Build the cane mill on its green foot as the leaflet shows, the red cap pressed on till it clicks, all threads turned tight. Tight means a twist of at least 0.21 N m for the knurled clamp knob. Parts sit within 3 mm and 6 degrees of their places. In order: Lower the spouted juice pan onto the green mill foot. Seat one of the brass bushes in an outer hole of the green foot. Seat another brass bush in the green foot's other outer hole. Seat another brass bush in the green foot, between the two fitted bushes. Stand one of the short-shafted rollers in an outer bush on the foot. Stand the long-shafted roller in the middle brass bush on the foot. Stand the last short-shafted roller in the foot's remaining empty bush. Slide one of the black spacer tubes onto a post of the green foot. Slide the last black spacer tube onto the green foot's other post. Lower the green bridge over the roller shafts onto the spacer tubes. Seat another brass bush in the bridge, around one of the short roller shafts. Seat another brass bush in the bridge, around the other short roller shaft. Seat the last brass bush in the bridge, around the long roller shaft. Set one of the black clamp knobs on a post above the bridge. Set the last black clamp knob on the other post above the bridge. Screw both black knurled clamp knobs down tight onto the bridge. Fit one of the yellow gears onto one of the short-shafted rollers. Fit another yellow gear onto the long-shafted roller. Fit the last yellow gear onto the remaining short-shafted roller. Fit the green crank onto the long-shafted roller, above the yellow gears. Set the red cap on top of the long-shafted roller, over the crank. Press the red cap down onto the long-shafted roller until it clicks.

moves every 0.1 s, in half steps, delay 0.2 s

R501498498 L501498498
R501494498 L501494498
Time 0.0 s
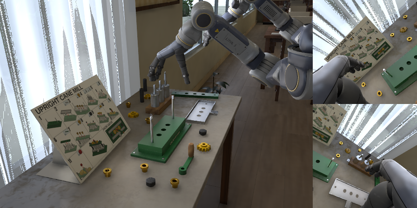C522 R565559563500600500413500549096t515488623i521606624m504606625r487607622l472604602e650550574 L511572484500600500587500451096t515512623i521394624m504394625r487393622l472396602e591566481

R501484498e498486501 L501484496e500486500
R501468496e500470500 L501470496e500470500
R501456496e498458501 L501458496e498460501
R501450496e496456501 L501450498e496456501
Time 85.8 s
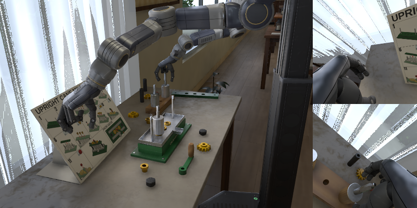C522 R509621643500600500405500532061t515508625i524585625m506585625r490540566l479539559e609555658 L443592440500600500596500528045t515483625i524424626m506424625r490459566l479461559e507527509

hold
hold
L502498499
R501498498
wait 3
R501514498
R501528498
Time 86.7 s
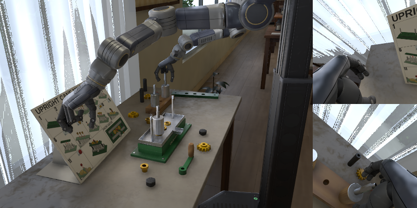C522 R509621643500600500405500532061t515508625i524585625m506585625r490540566l479539559e609555658 L443592440500600500596500528045t515483625i524424626m506424625r490459566l479461559e507527509

R501528498
R502524499t500504500i500495500m500496500
R502522499t500512500i500488500m500488500
R504518499i500488500m500488500
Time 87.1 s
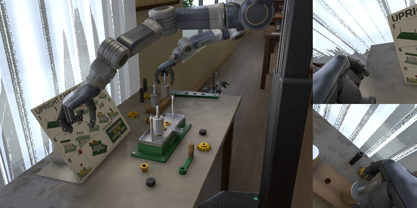C522 R509626642500600500405500532061t515508625i524585625m506585625r490540566l479539559e608559656 L443592440500600500596500528045t515483625i524424626m506424625r490459566l479461559e507527509

R504510499t500511500i500488500m500488500
R502502499t500502500i500495500m500495500
Rt500505499i499497500m500497499
Rt501518496i498492498m500492497r500500497l500500498 L502498499
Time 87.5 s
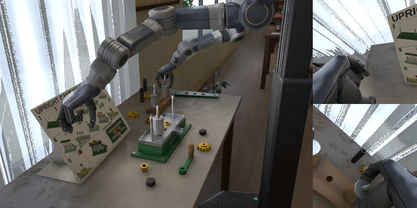C522 R509630643500600500405500532041t515517625i525573626m506574626r490540566l479539559e609560655 L443592440500600500596500528045t515483625i524424626m506424625r490459566l479461559e507527509

Rt502531491i498487496m499486494
Rt503532490i498485496m499485494r500500497l501500497
Rt503533490i498483496m499483494r500500497
Rr500500497l501500498
Rr500500497l500500498
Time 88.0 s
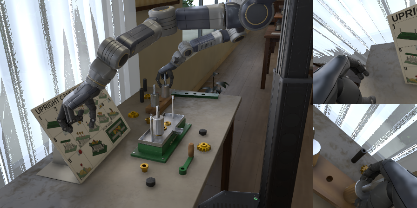C522 R509630642500600500405500532038t515520624i524573625m506573625r490540563l479539557e609560655 L443592440500600500596500528045t515483625i524424626m506424625r490459566l479461559e507527509

Ri498483496r500500497l500500498
hold
R502500501r500501497l500501498
hold
hold
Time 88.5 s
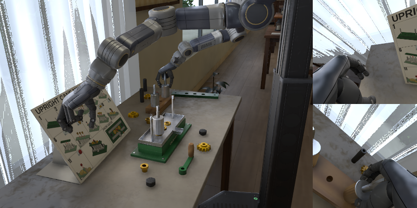C522 R509630642500600500405500532038t515520624i524572625m505573625r490541558l479540553e609560655 L443592440500600500596500528045t515483625i524424626m506424625r490459566l479461559e507527509

R502490501r499501499l500501498
R502476501
R500456500
R500440494r500501499
R500426477
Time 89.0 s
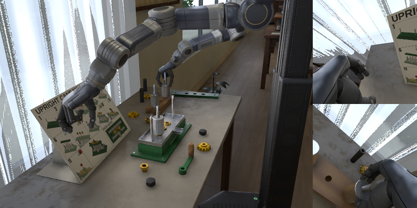C522 R509628643500600500405500532038t515520624i524572625m505573625r490541557l478541551e609559655 L443592440500600500596500528045t515483625i524424626m506424625r490459566l479461559e507527509

R499426455500498500500e483482513
R497440426500494500500e471494508
R498454405500492500500e459510500
R498458395500492500500e448520497
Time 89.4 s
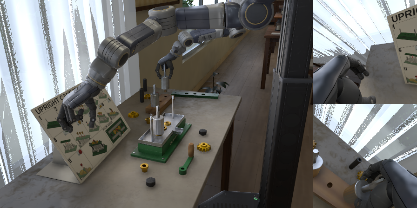C522 R509614637500600500405500531038t515519624i524572625m505573625r490542556l478541551e608555658 L443592440500600500596500528045t515483625i524424626m506424625r490459566l479461559e507527509

R498460395500494500500e436522494
R498462395500494500500e427522490
R498462395500492500500e419522484
R498464395500492500500e409522476
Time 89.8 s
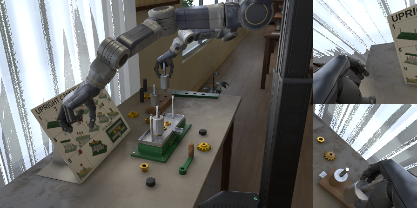C522 R508607615500600500403500526038t515519624i524572625m505573625r490542556l478541551e598559657 L443592440500600500596500528045t515483625i524424626m506424625r490459566l479461559e507527509

R498464395500492500500e403522469
R498464395500492500500e399518460
R497464393500492500500e396514451
R498464395500492500500e398508440
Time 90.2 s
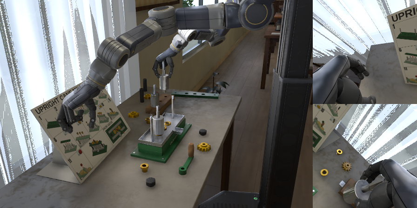C522 R506599589500600500402500519038t515519624i524572625m505573625r490542556l478541551e574565649 L443592440500600500596500528045t515483625i524424626m506424625r490459566l479461559e507527509

R499466395500492500500e400502433
R499468393500492500500e404498426
R498474395500492500500e413494421
R499498399498492501500e437496423
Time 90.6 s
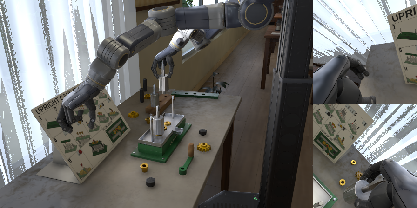C522 R505593566501600500401501514038t515519624i524572625m505573625r490542556l478541551e552566634 L443592440500600500596500528045t515483625i524424626m506424625r490459566l479461559e507527509

R500526405499494502500e457504431
R499548418501494502500e476512440
R501560432500494500500e489516451
R500558444t501533489i498483495r500501499e494514462
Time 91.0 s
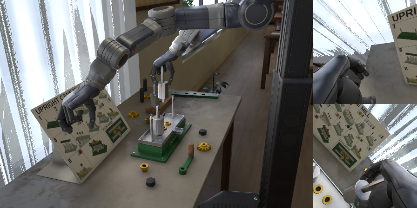C522 R505597547500600500400500509038t515519624i524572625m505573625r490542556l478541551e543566622 L443592440500600500596500528045t515483625i524424626m506424625r490459566l479461559e507527509

R501548454499496502500e496510468
R501534465e497508474
R502524475500498500500e497504480
R503510487500498500500e497502490
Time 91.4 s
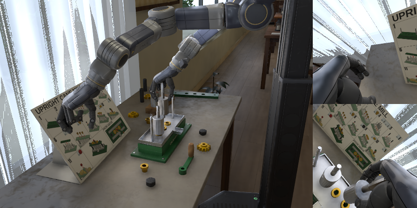C522 R504611534500600500400500506038t514520624i524572625m505573625r490543556l478541551e541570610 L443592440500600500596500528045t515483625i524424626m506424625r490459566l479461559e507527509

Re499500498
R502492501
hold
R502494499
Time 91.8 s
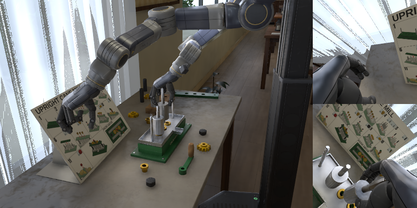C522 R504613532500600500400500505038t514520624i524572625m505573625r490543556l478541551e541571609 L443592440500600500596500528045t515483625i524424626m506424625r490459566l479461559e507527509

R500500492498500501500
R497504482
R500508484498500501500
R502510491498500501500
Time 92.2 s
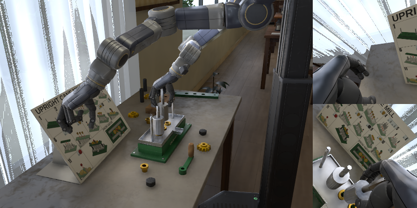C522 R504614531500600500400500505038t514520624i524572625m505573625r490543556l478541551e541571608 L443592440500600500596500528045t515483625i524424626m506424625r490459566l479461559e507527509

R502510499
R502508501t504533490e501498502
R503502503e499498502
Re499498502
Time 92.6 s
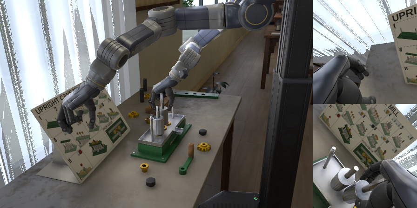C522 R503618529500600499400500505038t514520624i524572625m505573625r490543556l478541551e542572606 L443592440500600500596500528045t515483625i524424626m506424625r490459566l479461559e507527509

hold
hold
R502498501
R502504501
R502508501
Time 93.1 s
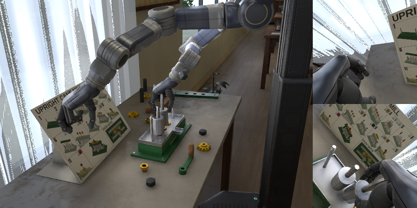C522 R503619529500600499400500505038t515519624i524572625m505573625r490543556l478541551e542572606 L443592440500600500596500528045t515483625i524424626m506424625r490459566l479461559e507527509

R502512501t502525493i498487497m501487496
R502512501t500509499i499496499m500496499
R502508501t500499500i500501500m500501500
R503504503t500498500i500502500m499502500
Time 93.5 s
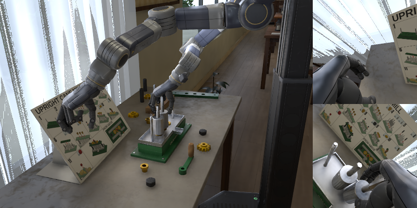C522 R503622529500600499400500505038t515519624i524572625m505573625r490543556l478541551e543573606 L443592440500600500596500528045t515483625i524424626m506424625r490459566l479461559e507527509

Rt500498500i500504500m500504500
Rt500497500i500504500m500504500
Rt500493500i500508500m500507500r500498504l500500503
Rt501495500i500505500m501505500r500499504l500499503
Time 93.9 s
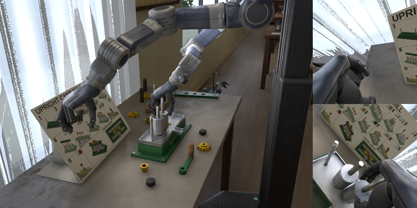C522 R503623529500600499400500505043t515516625i524574625m505575625r490543556l478541551e543573606 L443592440500600500596500528045t515483625i524424626m506424625r490459566l479461559e507527509

Rt501498500m501503500r500498507l501498506
Rt500501500r500499505l500499504
Rr500500504l500500503
R502486501t500501500r500500502l500500502
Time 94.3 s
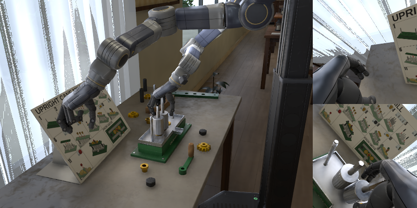C522 R503623529500600499400500505055t515511625i524581625m506581626r490541561l479540555e543573606 L443592440500600500596500528045t515483625i524424626m506424625r490459566l479461559e507527509

R502462501r500500502e484486502
R502440501e477478500
R502428501r500500502l500500501e479476497
R501434518t500497500i500504500m500504500e487480512
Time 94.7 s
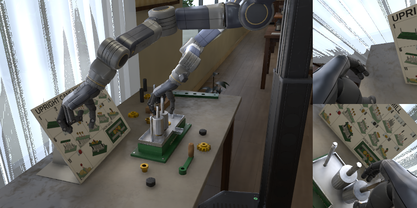C522 R503618529500600499400500505054t515512625i524581625m506581626r490541565l478540558e540571607 L443592440500600500596500528045t515483625i524424626m506424625r490459566l479461559e507527509

R497450550500502500500e502488541
R492470581l501500501e520498567
R490492598500504500500e536502582
R490506604e549504584
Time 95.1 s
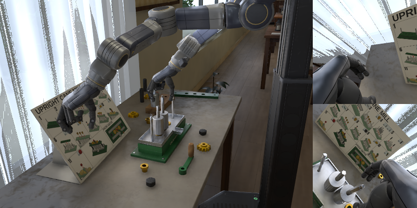C522 R502605536500600499400500506059t515510625i524584625m506584626r490541566l478540559e541568615 L443592439500600500596500528045t515483625i524424626m506424625r490459566l479461559e507527509

R492510603502504499500e557500582
R492514603502504499500e561498577
R491520601500504500500e567494574
R491526600500504500500e567492567
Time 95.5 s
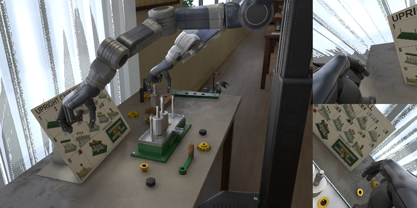C522 R500606559500600499400500509060t515509625i524585625m506585625r490541566l479540559e553569633 L443592440500600500596500528045t515483625i524424626m506424625r490459566l479461559e507527509

R489528600e567488557
R489532600502504499500e565486551
R491532600e561482544
R492532597500504500500e557482537
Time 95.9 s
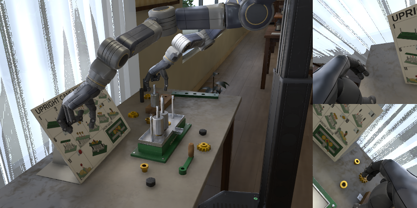C522 R497613581500600499401500511060t515509625i524585625m506585625r490541566l479540559e568566646 L443592440500600500596500528045t515483625i524424626m506424625r490459566l479461559e507527509

R492532595500504500500e549482531
R493528583501504502500e537482523
R493522562e524488514
R497516538
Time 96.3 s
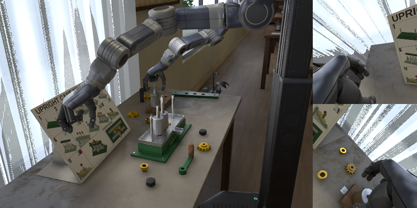C522 R495619599500600499401501514060t515509625i524585625m506585625r490541566l479540559e578563652 L443592440500600500596500528045t515483625i524424626m506424625r490459566l479461559e507527509

hold
hold
hold
R502498499
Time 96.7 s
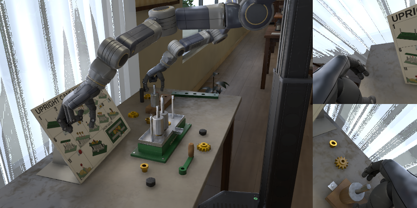C522 R494623609500600499401500515060t515509625i524585625m506585625r490541566l479540559e582562654 L443592440500600500596500528045t515483625i524424626m506424625r490459566l479461559e507527509

R502500499
R502512499502502499500
R501524498
R501526498
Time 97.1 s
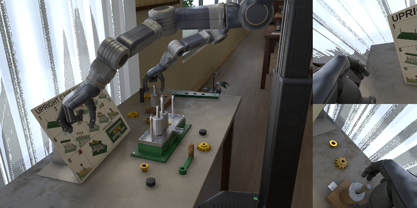C522 R494624608500600500401500515060t515509625i524585625m506585625r490541566l479540559e582562654 L443592440500600500596500528045t515483625i524424626m506424625r490459566l479461559e507527509

R501524498t500504500i500496500m500496500
R502524499t500512500i500488500m500488500
R502522499i500488500m500488500
Rt500511500i500488500m500488500
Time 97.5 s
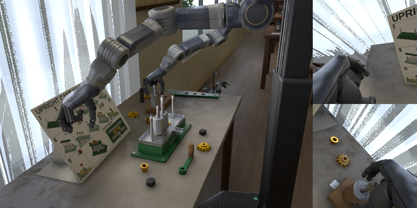C522 R494629608500600500401500516057t515511625i524583625m506583626r490541566l479540559e582565652 L443592440500600500596500528045t515483625i524424626m506424625r490459566l479461559e507527509

R502502499t500498500i500495500m500494500
Rt500506499m500497499
Rt501519496i499492498m500492497r500500497l500500498
Rt503532491i498486496m500487495
Rt503533490i498485496m500486495l500500497
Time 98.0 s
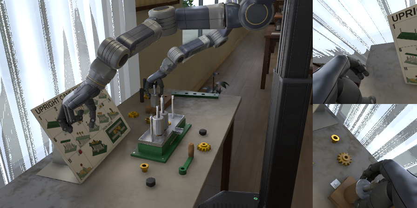C522 R494631608500600500401500516041t515517625i524573626m506573626r490541566l479540559e583566651 L443592440500600500596500528045t515483625i524424626m506424625r490459566l479461559e507527509

Rt503534489i498482495m499483494r500500497
Rl501501498
R502498499r500500497l501501498
R502488499r500500497l501501498
R502476499
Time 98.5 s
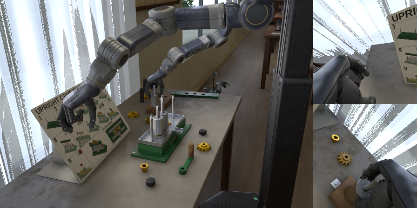C522 R494632608500600500401500516038t515520624i524573625m506573625r490541562l479540556e583566651 L443592440500600500596500528045t515483625i524424626m506424625r490459566l479461559e507527509

R500456500r500500497l500500498e489476513
R499442496
R494430479r500501497l500500498
R489434459500498500500
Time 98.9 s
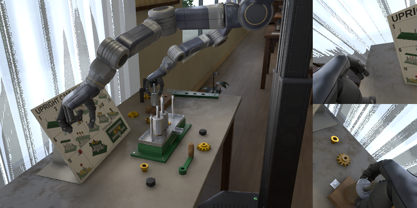C522 R494626609500600500401500516038t515520624i524573625m505572625r490541559l479541553e582563654 L443592440500600500596500528045t515483625i524424626m506424625r490459566l479461559e507527509

R480450433
R478468409r499501499l500501499e420510463
R487474396e418514455
R500472397e427514451
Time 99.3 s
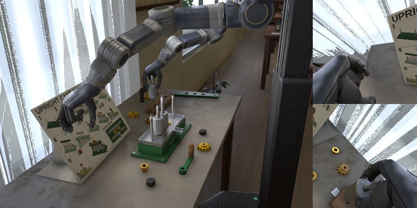C522 R491616598500600500401500515038t515520624i524573625m505572625r491541557l479541552e570563650 L443592440500600500596500528045t515483625i524424626m506424625r490459566l479461559e507527509

R516472397e436514446
R531472399e442512445
R541472403e448512443
R546474405e451510440
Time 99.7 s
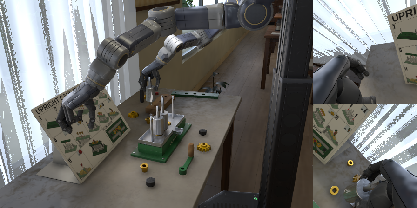C522 R491611575500600500401500515038t515520624i524573625m505572625r490542556l478542551e556566638 L443592440500600500596500528045t515483625i524424626m506424625r490459566l479461559e507527509

R550484413e460510440
R548494421e468514442
R544510439e483516451
R538524455e495516464
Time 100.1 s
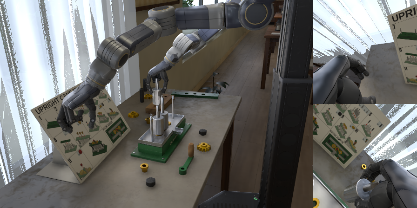C522 R501608555500600500401500515038t515520624i524573625m505572625r490542556l478542551e547569624 L443592440500600500596500528045t515483625i524424626m506424625r490459566l479461559e507527509

R531524467e500514475
R524516475e499510482
R513506488e498504492
Re498500501
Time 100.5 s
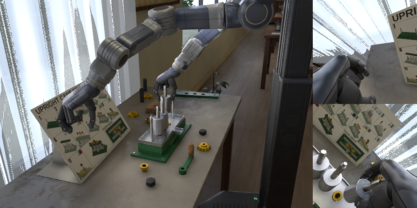C522 R508613545500600500401500515038t515520624i524573625m505572625r490542556l478542551e547573618 L443592440500600500596500528045t515483625i524424626m506424625r490459566l479461559e507527509

hold
hold
R500500492
R497508482
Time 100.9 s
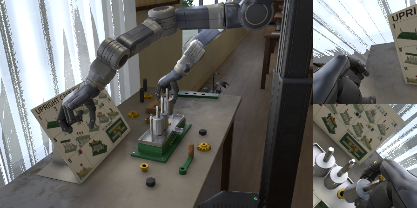C522 R509615544500600500401500515038t515520624i524573625m505572625r490542556l478542551e547573617 L443592440500600500596500528045t515483625i524424626m506424625r490459566l479461559e507527509

R498512484498500499500
R500510494
R502510499500500500500
R502508501
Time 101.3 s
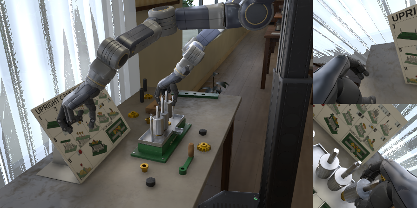C522 R508618541501600500401501515038t515520624i524573625m505572625r490542556l478542551e547574615 L443592440500600500596500528045t515483625i524424626m506424625r490459566l479461559e507527509

R502502501
hold
hold
R502498501
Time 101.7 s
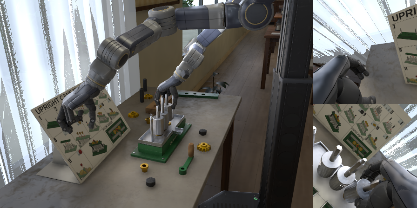C522 R508620541501600500401501515038t515520624i524573625m505572625r490542556l478542551e547574615 L443592440500600500596500528045t515483625i524424626m506424625r490459566l479461559e507527509

R502504501
R502508501e499500502
R504512501t501525493i498486497m501487496r500501500e499498502
R502512501t500509499i499495499m500496499
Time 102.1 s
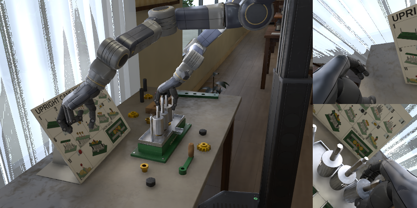C522 R508622541501600500401501515038t515520624i524573625m505572625r490542556l478542551e547575615 L443592440500600500596500528045t515483625i524424626m506424625r490459566l479461559e507527509

R502508501t500499500i500501500m500501500r500499500
Rt500498500i500502500m499502500r500499500
R503504503t500498500i500504500m500504500
Rt500497500i500505500m500504500
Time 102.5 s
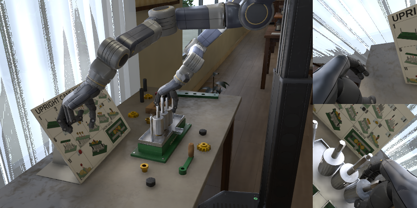C522 R508624541500600500401500515042t515517625i525574625m506574626r490542556l478542551e548575615 L443592440500600500596500528045t515483625i524424626m506424625r490459566l479461559e507527509

Rt500493500i500507500m500506500r500500503l500500503
Rt500496500i499504500r500499503l500499503
Rm501503500r500499507l501498506
Rt500501500l501498505
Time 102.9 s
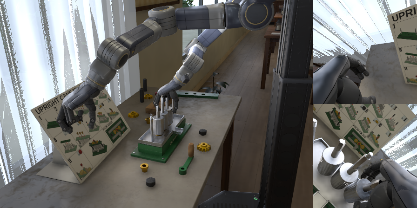C522 R508625541501600500401501515052t515512625i525580625m505579626r490541558l478542552e548575615 L443592440500600500596500528045t515483625i524424626m506424625r490459566l479461559e507527509

Rl500500503
R502484499r500500502l500500502 L505502488500504500500
R502460499r500500502 L512510466500510500500
R502440499r500500502 L520520441500518500500
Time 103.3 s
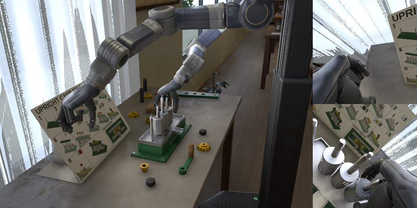C522 R508624541501600500401501515053t515512625i524581625m506581626r490540564l478540558e548575615 L443592439500600500596500527045t515483625i524424626m506424625r490459566l479461559e507527508

R502432499r500500502l500499501e477480498 L525528423500524500500
R501428502t500505500i500495500m500494500e475476498 L529532414500526500500
R500424506e475476498 L529532412501528502500
R494442531500498500500i500495500 L529530414501528502500
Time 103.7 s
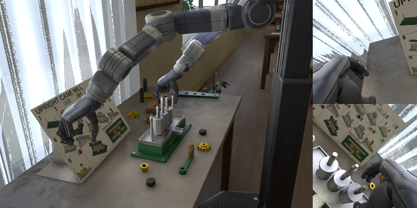C522 R508612541501600500401501515053t515512625i524580625m506581626r490540566l478539559e545572615 L447598426501600500599499513045t515483625i524424626m506424625r490459566l479461559e505530497

R481478569500496500500t500504500i500496500m500497500 L528528416500526500500e521516383
R473508596500496500500t500503499i500498499m500498499 L525524427500524500500
R471520605500496500500t501514498i500493499m500493498r500500498l501501499e559492590 L521518445499518502500
R471524603500496500500t500503500i500498500m500498500r500500499l501500500e561486585 L516510465499512502500
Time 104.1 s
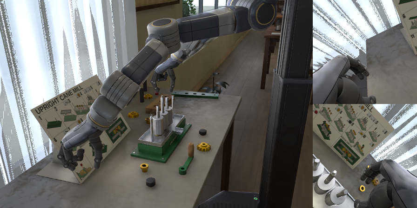C522 R505603551500600500401500513041t515518625i524574625m506574626r490540566l478539559e544569621 L452605406501600501600499492045t515483625i524424626m506424625r490459566l479461559e507534472

R470524601500496500500t501512498i499494500m500494499r500500498l501500499e563484575 L507502486
R470526601500496500500t500495501i500502501m500503501r500500501l500500501e563482566
R469526601501496502500e559478559
R469524603501496502500l500500501
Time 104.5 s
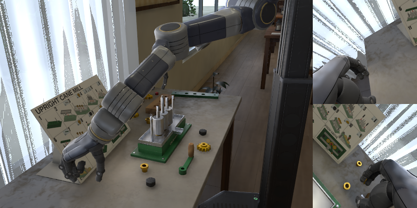C522 R497609575501600500400501509026t516528623i523569625m506569624r490540565l479539559e561565643 L454607400500600500599500484045t515483625i524424626m506424625r490459566l479461559e512536458

R470522601500496500500 L502498501
R470524601500494500500
R470524601e533470533
R470524601500496500500e524468529
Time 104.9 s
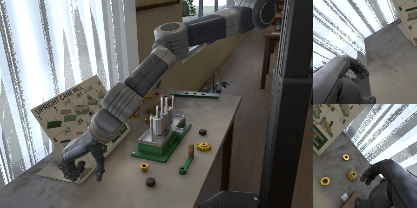C522 R490615598501600500400501505036t515521625i524572626m506573625r490540566l479539560e573561652 L454607400500600500599500485045t515483625i524424626m506424625r490459566l479461559e512536458

R470524599500496500500e516470523
R470524599499496502500e509470518
R470524601499496502500
R470524601500496500500
